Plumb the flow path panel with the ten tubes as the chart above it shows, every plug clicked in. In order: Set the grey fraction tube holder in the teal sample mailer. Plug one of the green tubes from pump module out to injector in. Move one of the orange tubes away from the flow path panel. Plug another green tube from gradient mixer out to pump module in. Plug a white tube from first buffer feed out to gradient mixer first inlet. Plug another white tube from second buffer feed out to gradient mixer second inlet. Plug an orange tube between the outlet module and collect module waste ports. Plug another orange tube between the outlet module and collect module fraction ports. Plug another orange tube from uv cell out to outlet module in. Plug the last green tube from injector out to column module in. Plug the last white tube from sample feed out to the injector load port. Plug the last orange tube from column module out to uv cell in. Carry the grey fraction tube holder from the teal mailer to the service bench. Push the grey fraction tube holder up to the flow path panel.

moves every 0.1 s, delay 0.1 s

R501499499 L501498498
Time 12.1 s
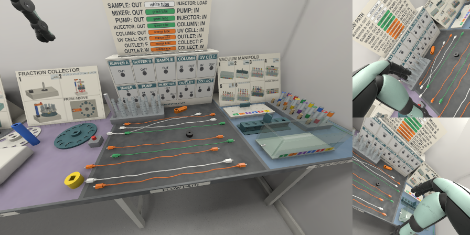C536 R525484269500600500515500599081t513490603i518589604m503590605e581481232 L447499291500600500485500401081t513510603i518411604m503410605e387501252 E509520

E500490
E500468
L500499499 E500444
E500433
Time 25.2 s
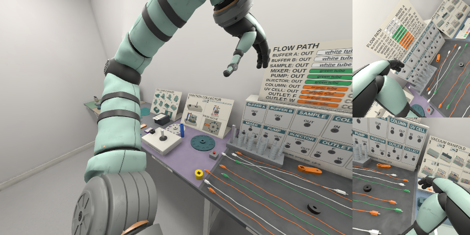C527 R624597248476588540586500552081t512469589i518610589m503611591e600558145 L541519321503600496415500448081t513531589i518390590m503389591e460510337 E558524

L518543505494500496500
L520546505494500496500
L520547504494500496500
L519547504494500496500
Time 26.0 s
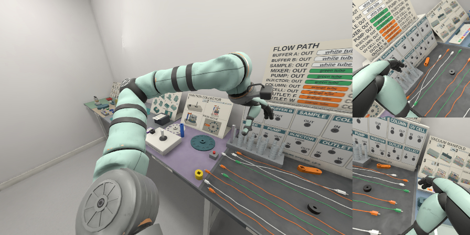C527 R624597248476588540586500552081t512469589i518610589m503611591e600558145 L560561324514596477415499448081t513531589i518390590m503389591e463525346 E558524

L521548504493500495500
L521548505493500495500e514516507
L521547505493500495500
L520545504493500495500
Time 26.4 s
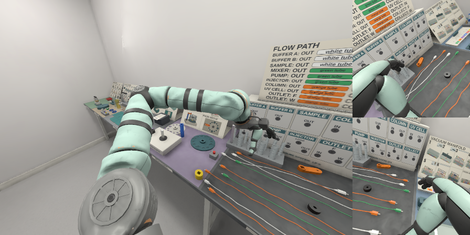C527 R624597248476588540586500552081t512469589i518610589m503611591e600558145 L568580325519593467414499448081t513531589i518390590m503389591e468533349 E558524

L518542504494499495500
L514534503495499496500
L509522502497500498500
L505511502499500498500
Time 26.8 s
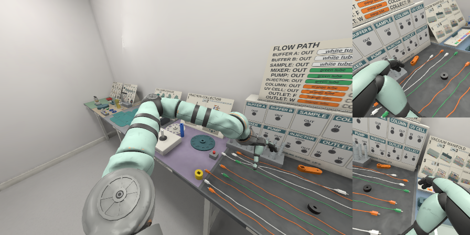C527 R624597248476588540586500552081t512469589i518610589m503611591e600558145 L575595326523589460414499448081t513531589i518390590m503389591e474541351 E558524

hold
hold
L499499499
hold
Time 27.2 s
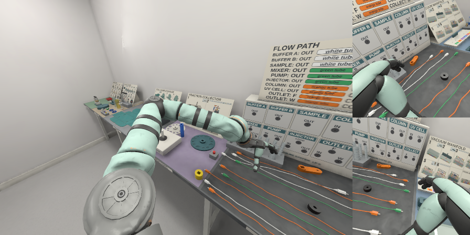C527 R624597248476588540586500552081t512469589i518610589m503611591e600558145 L576597326525588460414500448081t513531589i518390590m503389591e475542352 E558524

hold
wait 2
L498497499
L498496499
hold
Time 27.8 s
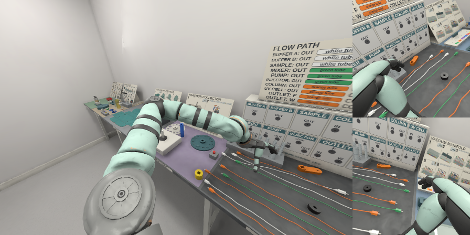C527 R624597248476588540585500552081t512469589i518610589m503611591e600558145 L575596326525588460415500448081t513531589i518390590m503389591e474541351 E558524

hold
hold
E494502
E474510
E442522
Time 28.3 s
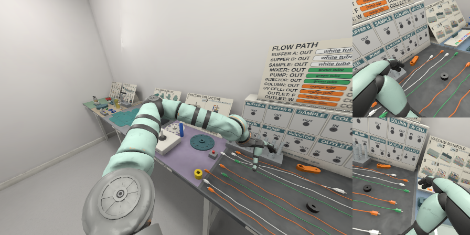C529 R622596256473588539582500557081t512469589i518610589m503611591e605557151 L569595331527588462418500443081t513531589i518390590m503389591e467541350 E555525

E408535
E381545
E365551
E363552
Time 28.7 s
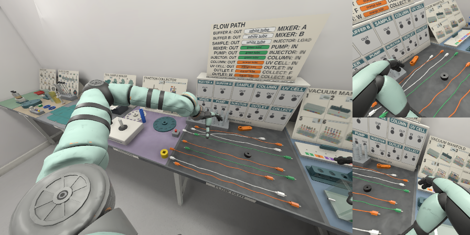C540 R598592307460588524551500586081t512469589i518610589m503611591e626553204 L519591352541588477449500414081t513531589i518390590m503389591e418536326 E530535

E375547
E401538
E436524
hold
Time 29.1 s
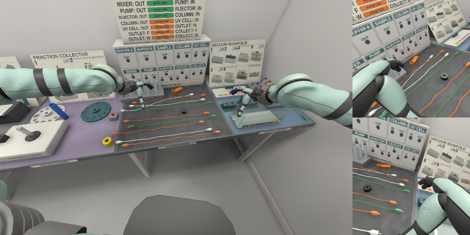C551 R551588346453588503506500600081t512469589i518610589m503611591e622549267 L459587350547588498494500400081t513531589i518390590m503389591e381532281 E503545

hold
hold
hold
hold
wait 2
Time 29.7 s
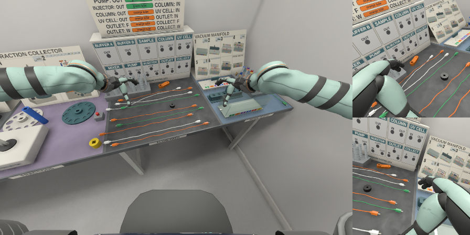C552 R546587348453588501501500600081t512469589i518610589m503611591e621549273 L454586348547588500499500400081t513531589i518390590m503389591e379532276 E500546

B504503503
B512510511
B522518521
L495502504499500499500 B531526530
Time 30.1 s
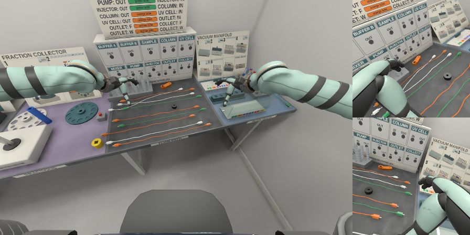C551 R545587349453588501501499600081t512469589i518610589m503611591e620549272 L453586349546589500499501400081t513531589i518390590m503389591e379532278 E500546

B539532537
B544537542
B546539544
B545539543
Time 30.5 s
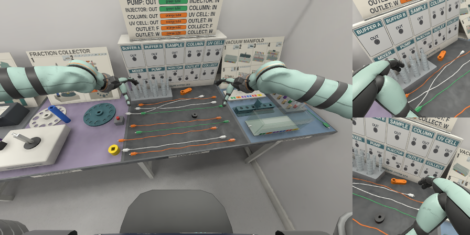C552 R545588348453588500501500600081t512469589i518610589m503611591e620549273 L454587349547588499499500400081t513531589i518390590m503389591e379532275 E500546

B542536541
B537532536
B530525529
B521517520
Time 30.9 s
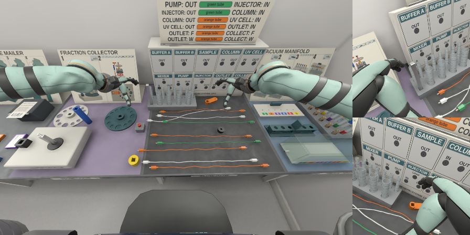C552 R546587347454589500501500600081t512469589i518610589m503611591e624548269 L454587348547588499499500400081t513531589i518390590m503389591e382532274 E500546

B511509511
hold
hold
L502498497
